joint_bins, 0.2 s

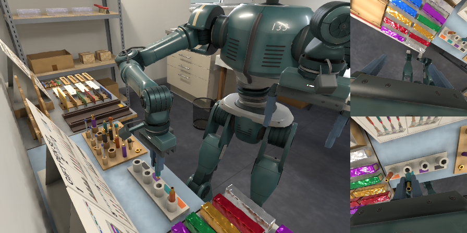R joints 69 27 -79 92 -109 92 -102, 475 -98 911, 0 -1 -100, -27 -96 0, 15. L joints 107 54 -91 121 -75 96 -112, 371 200 1101, 0 0 -100, 0 -100 0, 110. Torso joints 439. Base. Camera 837 224 1355, -70 -51 -51, -60 80 2

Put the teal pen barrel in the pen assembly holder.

126 125 126 125 126 126 128 0 128 128 128 128 128 128 128 255 128 128 128 128
